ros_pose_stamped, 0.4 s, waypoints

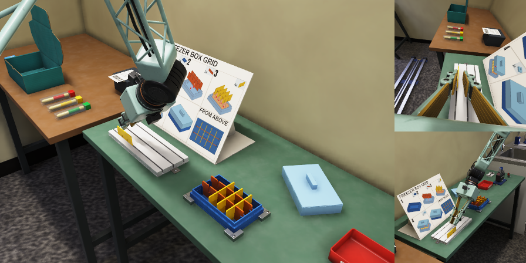R 750 646 99, 4 72 -69, 100 -5 0, 18. Base. Camera 295 -253 688, 54 65 -54, 77 -64 0
pose: {position: {x: 0.7503, y: 0.6455, z: 0.0988}, orientation: {x: -0.666, y: -0.634, z: -0.286, w: 0.269}}
gripper: {position: 0.0180}
base: {forward: 0.0000, left: 0.0000, turn_left: 0.000}

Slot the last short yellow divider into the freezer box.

pose: {position: {x: 0.7470, y: 0.6598, z: 0.0963}, orientation: {x: -0.646, y: -0.650, z: -0.282, w: 0.284}}
base: {forward: 0.0000, left: -0.0001, turn_left: 0.000}
